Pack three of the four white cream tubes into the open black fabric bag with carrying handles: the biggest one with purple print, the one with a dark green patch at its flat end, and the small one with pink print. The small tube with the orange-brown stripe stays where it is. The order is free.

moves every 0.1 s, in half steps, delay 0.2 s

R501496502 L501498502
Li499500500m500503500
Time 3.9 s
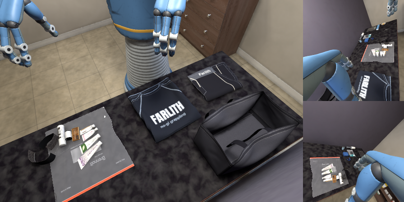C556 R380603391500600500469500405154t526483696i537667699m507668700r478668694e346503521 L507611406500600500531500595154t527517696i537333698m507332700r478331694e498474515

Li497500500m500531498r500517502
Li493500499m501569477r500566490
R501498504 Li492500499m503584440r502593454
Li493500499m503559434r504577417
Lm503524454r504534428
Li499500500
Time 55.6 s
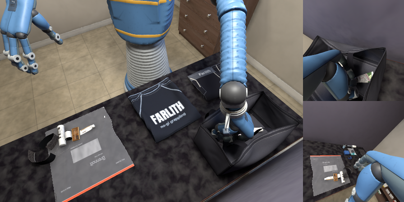C556 R380613391500600500469500405154t526483696i537667699m507668700r478668694e345513521 L568694325468595506407467514000t530442676i533409679m511428603r481432592e564580433

hold
Lt500498499i500502499
Lt501500500i500501500r500500499
Lt500502500i500498500
Lt500503500i500497500
Lt500504500i500495500
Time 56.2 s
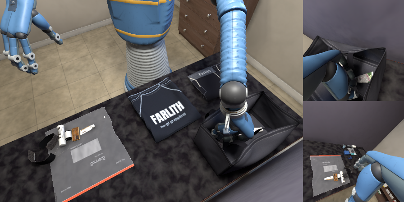C556 R380613391500600500469500405154t526483696i537667699m507668700r478668694e345513521 L568694325468595506407467514000t529442676i533410679m511428605r481433593e564580433

Lt500509500i499490500m500501505r500501505
Lt500510500i498489499m500501509r500501509
Lm499501511r500501509
Li499497500m499501508r500502508
Lm500500505
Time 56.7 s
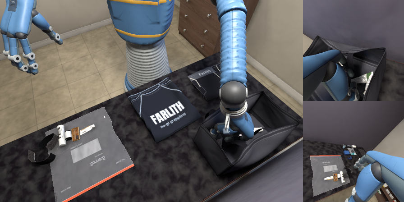C556 R380613391500600500469500405154t526483696i537667699m507668700r478668694e345513521 L568694325468595506407467514011t529451676i532399679m511429610r482434597e564580433

Lm500500503r500501503
Lr500500502
L500492508
Lm500500501
hold
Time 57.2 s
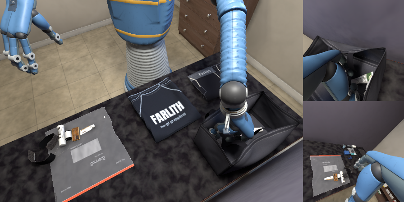C556 R380613391500600500469500405154t526483696i537667699m507668700r478668694e345513521 L568694325468595506407467514016t529455676i531396679m511430619r482436606e564580433

L498492506
L498490506
L498488506
L498482506
L500472506
L500452506e482498497
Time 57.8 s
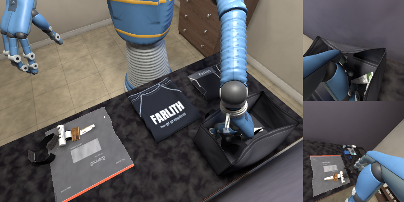C556 R380613391500600500469500405154t526483696i537667699m507668700r478668694e345513521 L568693325468595506407467514016t529455676i531396679m511430619r482435606e565580433

L500428506e484480499
L498404506
L498380506
L497368512
L493364519
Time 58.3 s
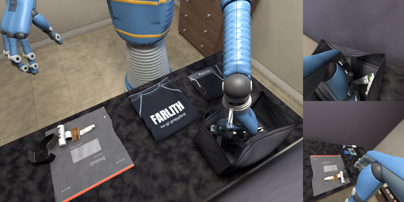C556 R380613391500600500469500405154t526483696i537667699m507668700r478668694e345513521 L568683325468595505407467514016t529455676i531396679m511430620r482435606e566572434

L483372537
L470386560
L459406584e530410542
L452428603
L449446606
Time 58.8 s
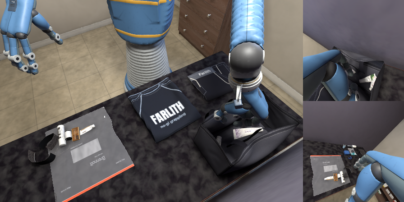C556 R380613391500600500469500405154t526483696i537667699m507668700r478668694e345513521 L566657329468595504406468514016t529455676i531396679m511430620r482435606e572553440

L451460598
L461470580
L470478562
L480486542
hold
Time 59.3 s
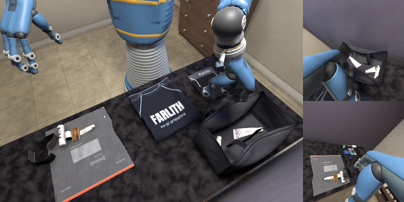C556 R380613391500600500469500405154t526483696i537667699m507668700r478668694e345513521 L556646349469595503406468515016t529455676i531396679m511430619r482435606e582534453

hold
L498496506
hold
hold
hold
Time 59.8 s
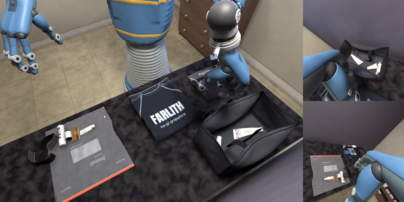C556 R380613391500600500469500405154t526483696i537667699m507668700r478668694e345513521 L554645354468595505406468514016t529455676i531396679m511430620r482435606e583532455

hold
L497496503
hold
L497494503
hold
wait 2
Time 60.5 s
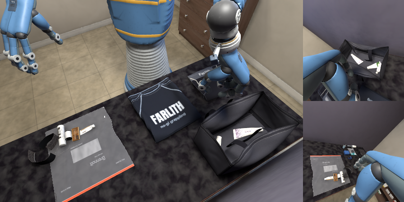C556 R380613391500600500469500405154t526483696i537667699m507668700r478668694e345513521 L553645354468595506407467514016t529455676i531396679m511430620r482435606e583532454

hold
hold
hold
L499496504
hold
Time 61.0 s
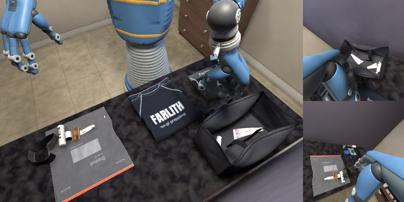C556 R380613391500600500469500405154t526483696i537667699m507668700r478668694e345513521 L553644354468595505407467514016t529455676i531396679m511430620r482435606e583532454

hold
hold
hold
hold
hold
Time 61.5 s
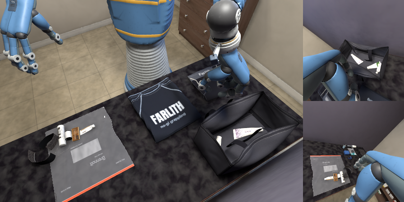C556 R380613391500600500469500405154t526483696i537667699m507668700r478668694e345513521 L553644354468595505407467514016t529455676i531396679m511430620r482435606e583532454

done
